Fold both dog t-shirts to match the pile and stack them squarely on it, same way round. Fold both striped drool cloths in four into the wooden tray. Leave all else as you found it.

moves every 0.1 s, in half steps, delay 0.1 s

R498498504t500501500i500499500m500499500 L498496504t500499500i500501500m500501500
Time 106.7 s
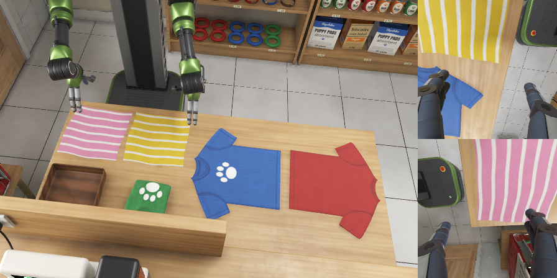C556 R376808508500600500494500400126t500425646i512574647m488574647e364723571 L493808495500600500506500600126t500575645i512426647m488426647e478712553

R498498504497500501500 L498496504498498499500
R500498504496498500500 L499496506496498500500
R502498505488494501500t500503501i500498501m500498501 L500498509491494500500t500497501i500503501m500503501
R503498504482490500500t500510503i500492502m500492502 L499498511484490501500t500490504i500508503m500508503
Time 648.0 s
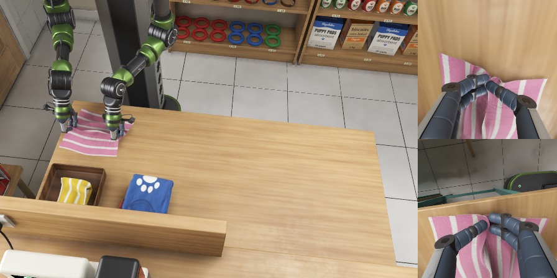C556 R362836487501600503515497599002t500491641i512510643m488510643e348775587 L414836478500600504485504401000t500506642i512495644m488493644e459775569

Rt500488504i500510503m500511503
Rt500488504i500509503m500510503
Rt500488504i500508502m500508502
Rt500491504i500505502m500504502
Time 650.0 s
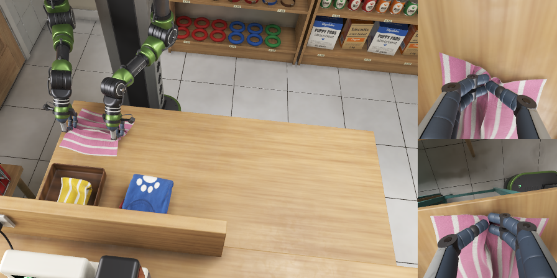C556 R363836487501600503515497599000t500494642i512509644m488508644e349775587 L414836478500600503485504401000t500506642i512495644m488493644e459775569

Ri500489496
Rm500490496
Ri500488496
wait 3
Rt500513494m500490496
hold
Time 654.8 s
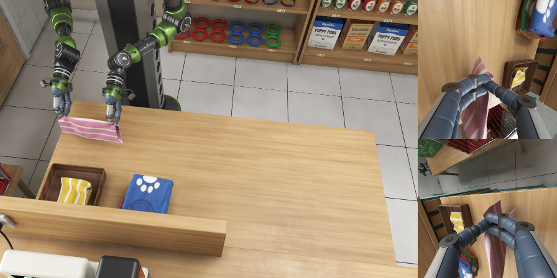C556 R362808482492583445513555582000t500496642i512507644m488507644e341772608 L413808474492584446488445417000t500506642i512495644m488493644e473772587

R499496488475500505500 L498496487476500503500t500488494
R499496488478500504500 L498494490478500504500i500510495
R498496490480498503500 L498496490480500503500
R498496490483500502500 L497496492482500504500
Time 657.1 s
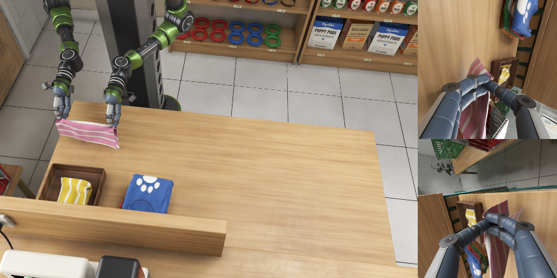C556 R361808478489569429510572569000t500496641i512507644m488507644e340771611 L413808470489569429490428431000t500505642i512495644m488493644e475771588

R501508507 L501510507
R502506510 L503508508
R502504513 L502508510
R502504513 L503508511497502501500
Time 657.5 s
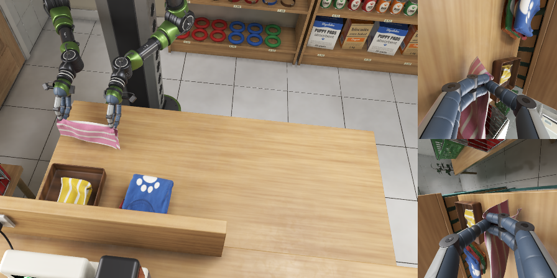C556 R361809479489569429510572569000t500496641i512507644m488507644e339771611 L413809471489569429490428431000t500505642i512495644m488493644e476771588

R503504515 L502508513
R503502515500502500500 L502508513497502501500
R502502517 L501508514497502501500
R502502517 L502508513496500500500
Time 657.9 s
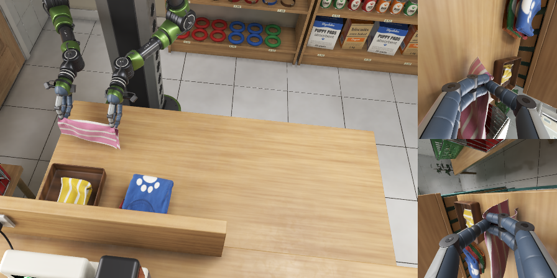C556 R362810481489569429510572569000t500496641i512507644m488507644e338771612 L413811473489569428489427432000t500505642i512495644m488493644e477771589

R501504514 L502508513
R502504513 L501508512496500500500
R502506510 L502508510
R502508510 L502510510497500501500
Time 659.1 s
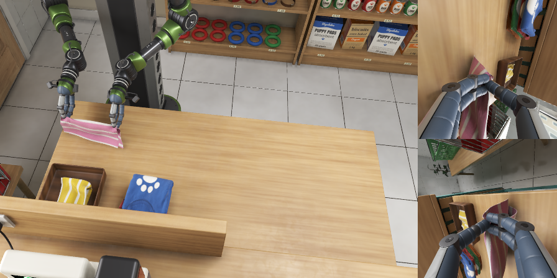C556 R362814485489571430511571570000t500496641i512507644m488507644e336770614 L413816477488565425490424436000t500505642i512495644m488493644e479770590

R501510503 L500508504
hold
hold
hold
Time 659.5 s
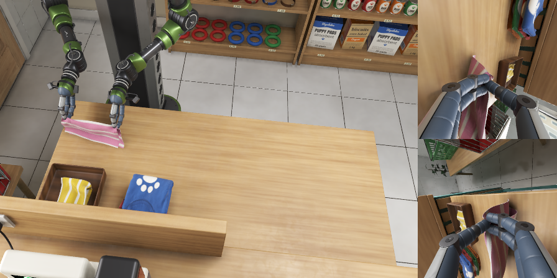C556 R362816486489572431511570571000t500496641i512507644m488507644e336770614 L413817477488564424490423436000t500505642i512495644m488493644e480770590

hold
L500500500
hold
R500500500
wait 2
R501502503 L501500503
R500502504
R503504508500502500500 L502502505500502500500
R501504512 L501504507
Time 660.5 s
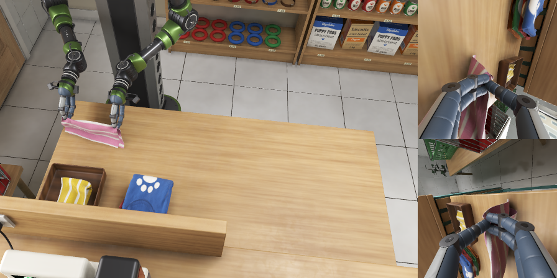C556 R363816486489572431511570571000t500496641i512507644m488507644e336770614 L413817477488564424490424436000t500505642i512495644m488493644e480770590

R503506515 L502506510
R502508517503502499500 L502508513500502500500
R503510520503502499500 L501510514
R504512522503504499500 L503510515500504500500
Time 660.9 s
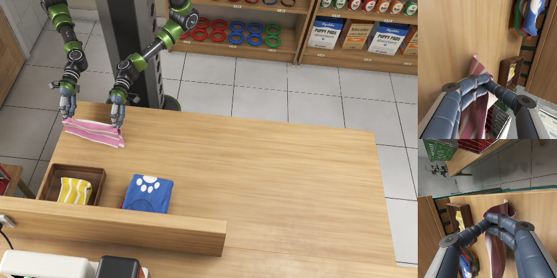C556 R363817487488572431512570571000t500496641i512507644m488507644e335770614 L414818478487564425489424436000t500505642i512495644m488493644e480770590

R505512525 L503512515
R505514525503502499500 L503512515501504498500
R503514524503502499500 L502514517
R503514524503502499500 L502514517503502499500
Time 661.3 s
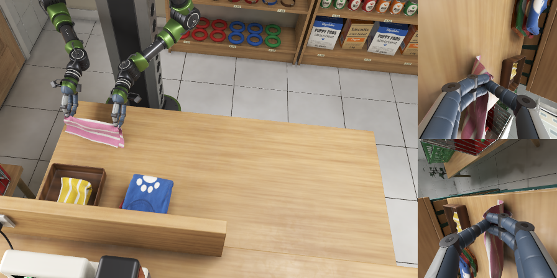C556 R363819491488573433513569572000t500496641i512507644m488507644e333769615 L414820480486565425488424437000t500505642i512495644m488493644e482769591

R504514522503504499500 L502514517
R504514522 L501512514502502501500
R503514520503502499500 L501512514
R503514520504502500500 L501512514502502501500
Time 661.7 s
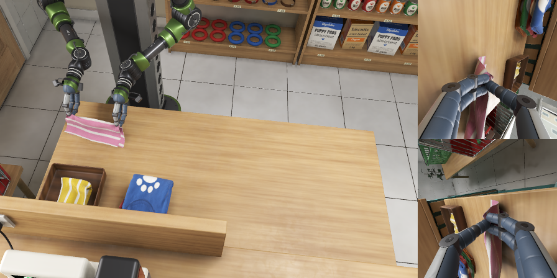C556 R364822494487574434515568572000t500496641i512507644m488507644e331769615 L414822483485565426487424436000t500505642i512495644m488493644e483769591

R503516520 L501514514503502499500
R503516520504502500500 L501516514
R503518520505502498500 L503518515503502499500
R503518520505502498500 L503518515503502499500
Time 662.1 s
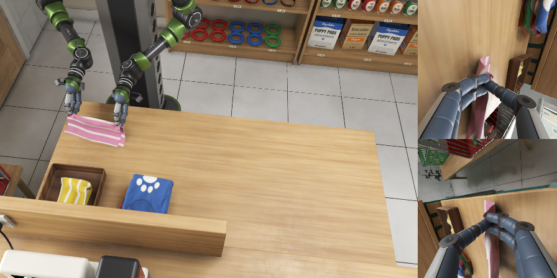C556 R364824497486575435515566573000t500496641i512507644m488507644e329768615 L414824485485566427487425435000t500505642i512495644m488493644e484768592

R503520520507502499500 L502518517503502499500
R503520520507502499500 L502518517503502499500
R503520520507500499500 L502518517503502499500
R504520518505500498500 L503518515503502499500
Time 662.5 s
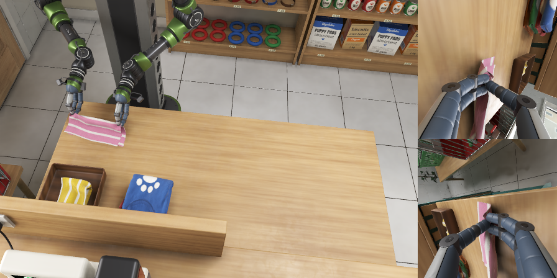C556 R365827500486577438517564575000t500496641i512507644m488507644e328768615 L415827487484567428486426434000t500505642i512495644m488493644e485768591

R502518517505500498500 L501518514
R503516515505502498500 L502516513503500499500
R501514514505502498500 L501514512503500499500
R502512513505500498500 L502512510
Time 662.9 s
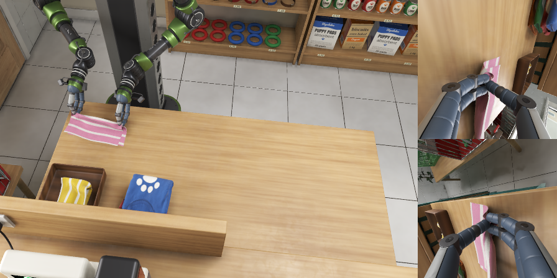C556 R365830503487579440517561577000t500496641i512507644m488507644e327768615 L415830490484568429485427434000t500505642i512495644m488493644e486768591

R503510508 L501508507503500499500
R502506505503500499500 L502506505
hold
hold
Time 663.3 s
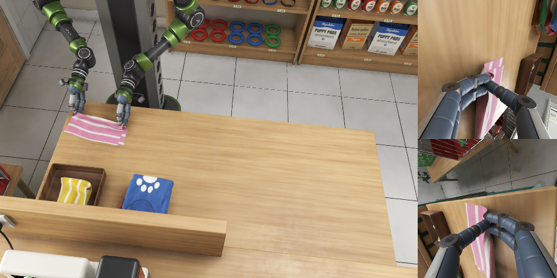C556 R366832504487581442518559579000t500496641i512507644m488507644e326768615 L415832491484569430485428432000t500505642i512495644m488493644e487768591

R499500502
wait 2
R501500503502500501500 L499500502503500499500
R501500503504500500500t500511495i500490496m500490496 L499500502505500498500t500489495i500509496m500510496
R501500503507500499500t500508496i500492497m500492497 L501500503511500497500t500491496i500507497m500509497
R501502503511500497500t500507497i500493498m500493498 L501500503515500497500t500492497m500508497
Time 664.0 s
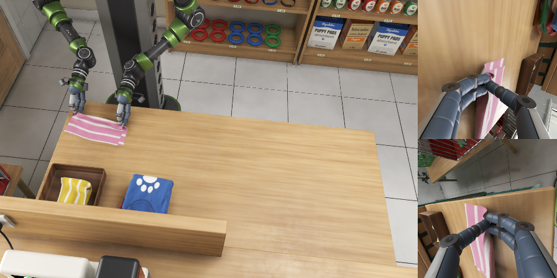C556 R366832505487581443518559579000t500496642i512507644m488507644e326768615 L415832491484570430484429432000t500505642i512495644m488493644e487768591

R500502504514500496500t500504499i500496499m500496499 L503500504522500496500t500496498i500503498m500505498
R502502505518500496500t500495502i500503501m500503501 L502500505526500493500t500505502i500496501m500497501
R501500507521500495500t500489503i500508501m500508501 L502500505531500493500t500510503i500491502m500492502
R503500508522500496500t500489503i500507501m500508501 L499500506533502493500t500511504i500491502m500491502
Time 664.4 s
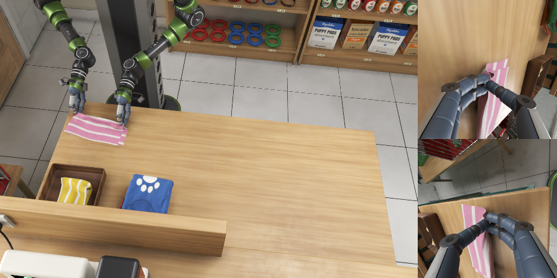C556 R366833506488585448519553583000t500495643i512508645m488507645e327768615 L416832492486577438483436425000t500506642i512493645m488493645e486767592

R503500508523500494500t500489502i500509501m500509501 L499498506533500493500t500511502i500490501m500490501
R503500508523500494500t500494501i500505501 L501496507533500493500t500505501i500495501m500495501
R503500508522500493500t500494500i500506500m500506500 L500496509533500493500t500505500i500494500m500494500
R503500506521500495500i500504500m500504500 L500498509533502493500
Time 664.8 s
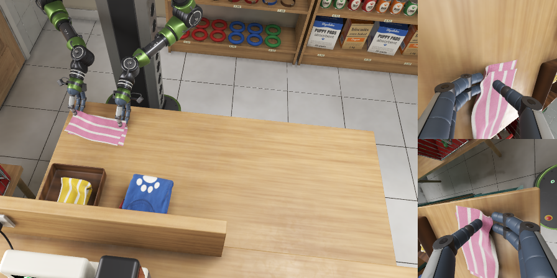C556 R366833507490591459520542588018t500482646i512517646m488517646e329768616 L416833493490587452481451415019t500519646i512483647m488483647e483768593

R503498506518500496500t500496500i500505500m500504500 L501498507531502493500t500504500i500496500m500496500
R502498505516500495500t500497500m500504500 L499498506525502495500t500503500i500497500m500497500
R500498504514500496500 L500498504521500495500t500503500
R500500504 L500498504515500497500
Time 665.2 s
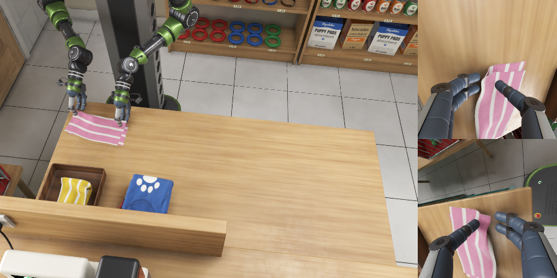C556 R366833508493595468521532592027t500477645i512522646m488522646e332769615 L416833494492594467479466408027t500523646i512479647m488479647e480769592

R501500503505500498500i500501500 Li500499500m500499500
R501500503
hold
hold
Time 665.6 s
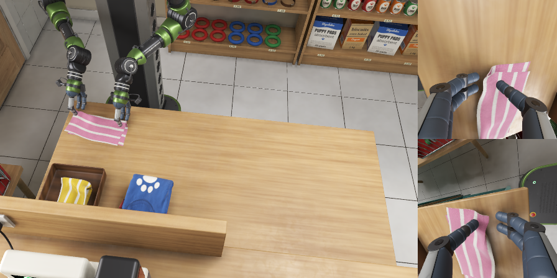C556 R366833508494596472522528593030t500476645i512523646m488523646e333769615 L416832495494596473479472406030t500524646i512477647m488477647e478770591

hold
R500498500502500501500 L499496502
R500496500 L497492501503500499500t500499500
R499490497503500499500 L496484500
R499486497504500500500 L495478497505500498500i500501500m500501500
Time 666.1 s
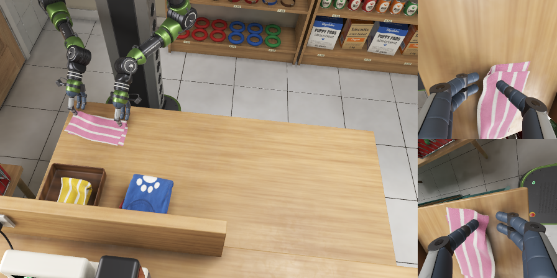C556 R366833508494596473522527594030t500476645i512523646m488523646e333769615 L416832495494596474479473406030t500524646i512477647m488477647e478770591

R500482496505500498500 L493474496505500498500
R500478496507498499500 L491474495508500497500
R501476494508498497500 L491478495508500497500
R499474493508500497500 L490482493508500497500
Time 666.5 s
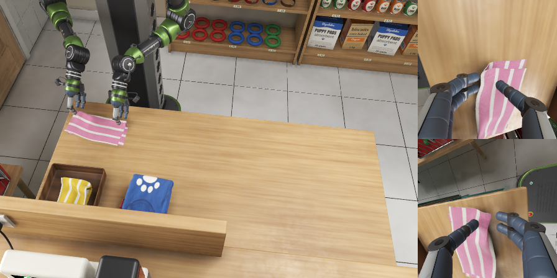C556 R366830508495597476521525595030t500476645i512523646m488523646e334770614 L415828494495597477479476405029t500523646i512478647m488478647e477770590

R499472493508500497500 L488488489507500499500
R499472493510500498500 L486494484505500498500
R499474493510500498500 L483498477505500498500
R499474493510500498500 L480500469505500498500t500499500i500501500m500501500
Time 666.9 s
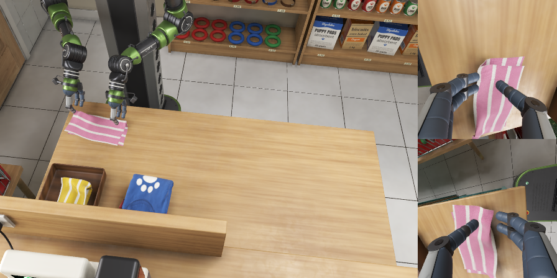C556 R366826507496598481522520596030t500476645i512523646m488523646e336770613 L413827492496598481478480404028t500523646i512478647m488478647e474772587

R501478494508500497500 L477502463507500499500
R500480496 L473504456
R499484497505500498500 L472504451505500498500
R499488497 L472506451505500498500
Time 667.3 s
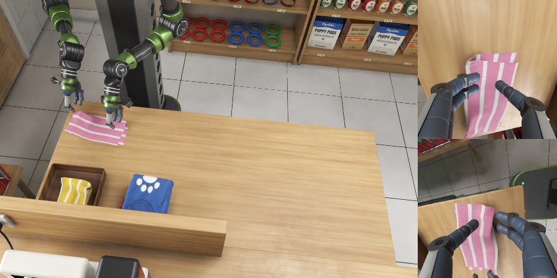C556 R366823506497599485522516596030t500476645i512523646m488523646e338771611 L410827487496599484478483404027t500523646i512479647m488479647e469773582

L472506451505500498500
L473506452
L476506456504500500500
L478506459
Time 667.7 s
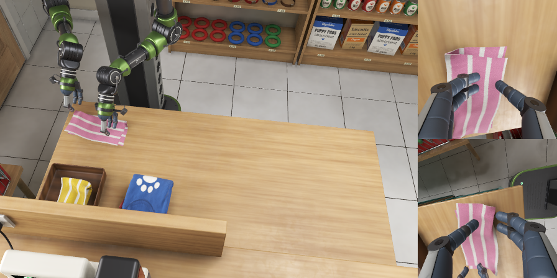C556 R366822505497599486522514597030t500476645i512523646m488523646e339772610 L405828479497599486478486403027t500523646i512479647m488479647e463775574

L483506468
L488506476
L493508483
L497510489
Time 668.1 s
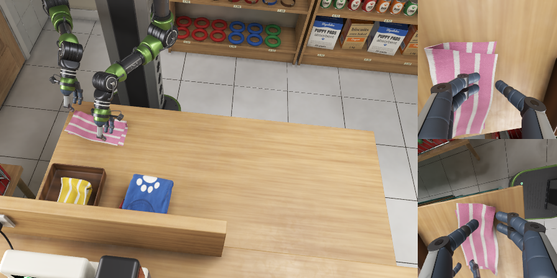C556 R366822505497599486522514597030t500476645i512523646m488523646e339772610 L403829474497599488478488403027t500523646i512479647m488479647e458775568

L499510493
L500512496500500500500
L499512497
L501514498
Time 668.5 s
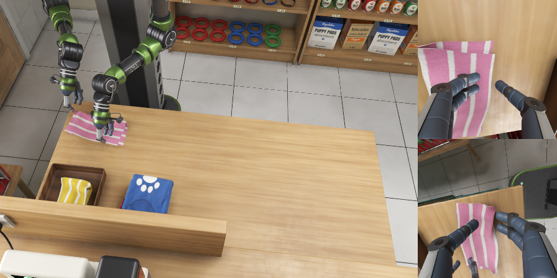C556 R366822505497599486522514597030t500476645i512523646m488523646e339772610 L402831472497599488478488403027t500523646i512479647m488479647e457775567

L500512500
L500512500
L500510500
hold
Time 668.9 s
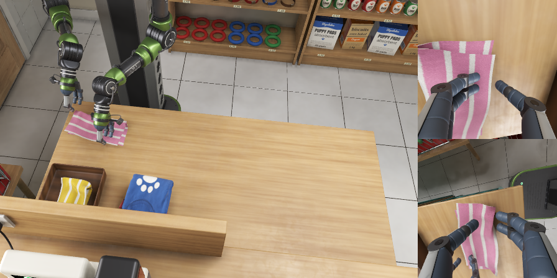C556 R366822505497599486522514597030t500476645i512523646m488523646e339772610 L402833472497599488478488403027t500523646i512479647m488479647e457775566

L501504498
hold
L505500498
L507500499
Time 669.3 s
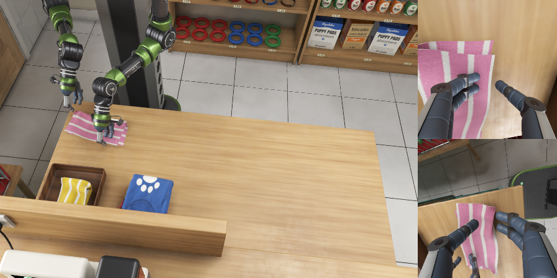C556 R366822505497599486522514597030t500476645i512523646m488523646e339772610 L402834471497599488478488403027t500523646i512479647m488479647e457775566

L509498500
L509498500
L512498499
L512500499
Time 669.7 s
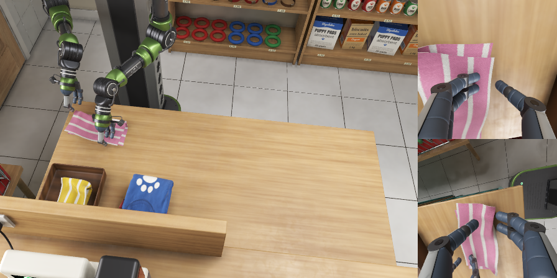C556 R366822505497599486522514597030t500476645i512523646m488523646e339772610 L403834471497599488478488403027t500523646i512479647m488479647e457775566

L512500499
L509500500
L508498502
L506498501
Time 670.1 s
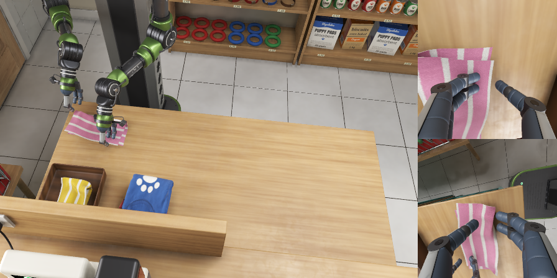C556 R366822505497599486522514597030t500476645i512523646m488523646e339772610 L405834471497599488478488403027t500523646i512479647m488479647e457775567

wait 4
L501500503
hold
hold
L502500501
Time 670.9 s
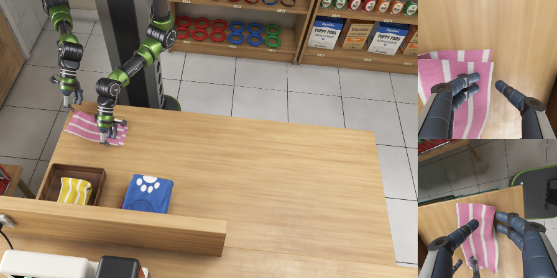C556 R366822505497599486522514597030t500476645i512523646m488523646e339772610 L406834471497599488478488403027t500523646i512479647m488479647e458775567

L504500502
L504500500
L507500499
L509500500
L510500498
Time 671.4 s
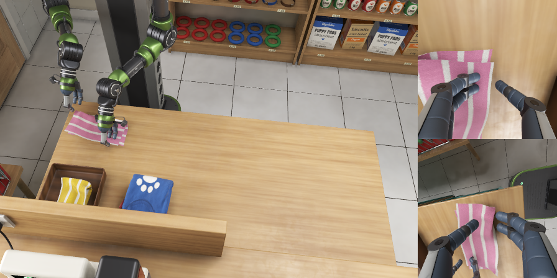C556 R366822505497599486522514597030t500476645i512523646m488523646e339772610 L406835471497599488478488403027t500523646i512479647m488479647e458775567

L510500498
L510500498
L509500500
L509500500
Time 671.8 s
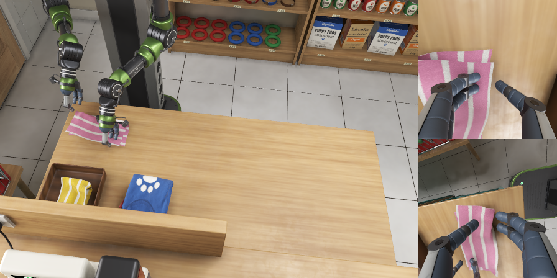C556 R366822505497599486522514597030t500476645i512523646m488523646e339772610 L407835470497599488478488403026t500523646i512479646m488479647e458775567

hold
L506500501
hold
hold
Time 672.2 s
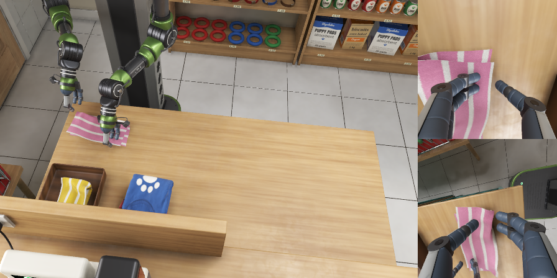C556 R366822505497599486522514597030t500476645i512523646m488523646e339772610 L408835470497599488478488403026t500523646i512479646m488479647e458775568

hold
Rt500499500
R501500498i500501500m500501500
R501500494t500499500
R499502488t500498500i500502500m500502500 Lm500499500
R500504482t500498500i500502500 Li500499501
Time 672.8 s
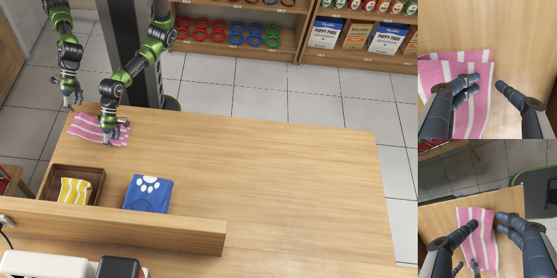C556 R366822505497599486522514597032t500475645i512524647m488524646e339772610 L409835470497599488478488403026t500523646i512479646m488479647e458775568

R500504479t500497500i500503500m500503500
R501506473503500499500
R500506470t500496500i500504500m500504500
R500508466
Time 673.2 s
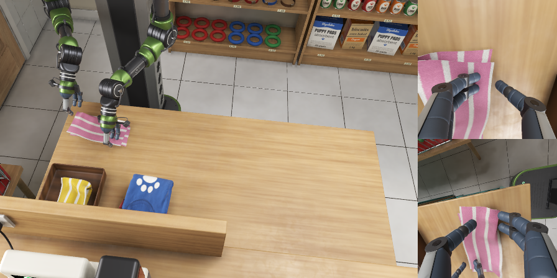C556 R366823501497599487522514597037t500472646i512527647m488527647e341772607 L409835470497599488478488403026t500523646i512479647m488479647e458775568

R499508463t500496500i500504500m500504500
R498508461t500497500i500503500m500503500 Li500498500
R497510458502500501500t500496500i500504500m500504500
R498510456503498499500t500496500i500504500m500504500
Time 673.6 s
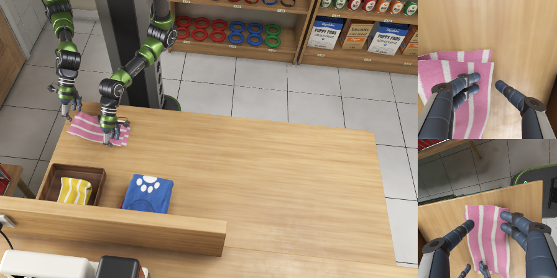C556 R366824495497599488522513597046t500468646i512531647m488531647e343774602 L409835470497599488478488403026t500523646i512479647m488479647e458775568

R497510453t500496500i500504500m500504500
R497510453t500496500i500504500m500504500
R498510452t500496500i500504500m500504500
R498510452502500501500t500496500i500505500m500505500
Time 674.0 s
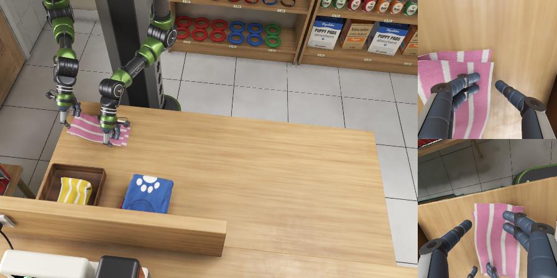C556 R365826488498599489521511597055t500463646i512535647m488535647e346775595 L409835470497599488478488403027t500523646i512479646m488479646e458775568

R498512452503500499500t500496500
R498510452t500495500i500505500m500505500
R498512452
R497510453502498501500t500496500i500505500m500505500
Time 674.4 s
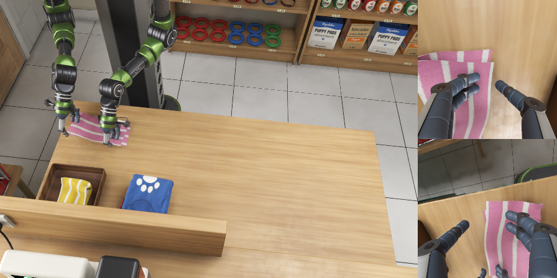C556 R365828481498600490521510597065t500458646i512540647m488540647e348775588 L409835470497599488478488403027t500523646i512479646m488479646e458775568

R497510453t500496500i500504500
R498510456503498499500t500496500i500504500m500504500
R499508459t500496500i500504500m500504500
R500508462t500497500i500504500m500504500
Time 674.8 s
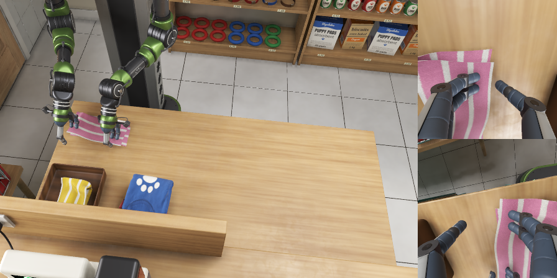C556 R365830473498600492520509598074t500454646i512545647m488545647e350775580 L409835470497599488478488403027t500523646i512479646m488479646e458775568

R498508465t500496500i500504500m500504500
R499506468
R499506472502500501500t500497500i500503500m500503500
R499504477
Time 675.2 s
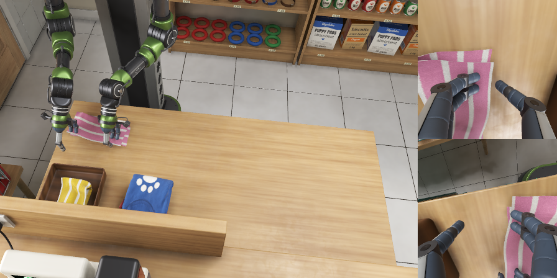C556 R365831468498600492520508598082t500450646i512549647m488549647e351775575 L409835470497599488478488403027t500523646i512479646m488479646e458775568

R499504481
R500502487
R500502491 Li500499501
R500500496
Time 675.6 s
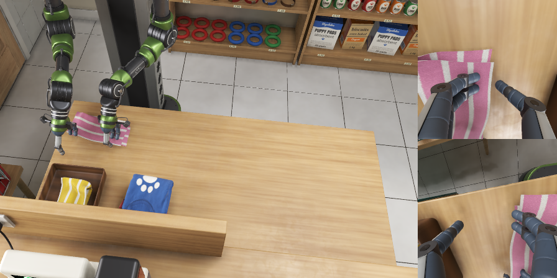C556 R364832464498600493520507598084t500449646i512550647m488550647e352774571 L409835470497599488478488403027t500523646i512479646m488479646e458775568

hold
hold
hold
R499500502499502497500
R498500504499502493500
